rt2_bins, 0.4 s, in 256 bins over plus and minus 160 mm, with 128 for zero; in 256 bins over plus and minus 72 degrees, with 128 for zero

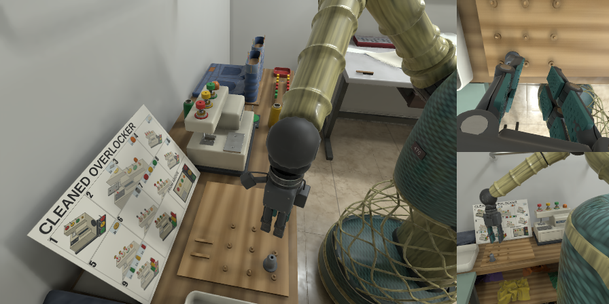R 656 264 131, -1 -1 -100, -40 -92 1, 35. Base. Camera 750 582 617, 4 -75 -66, -100 -5 0

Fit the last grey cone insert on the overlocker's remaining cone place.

0 129 159 99 128 128 128 175 128 128 128
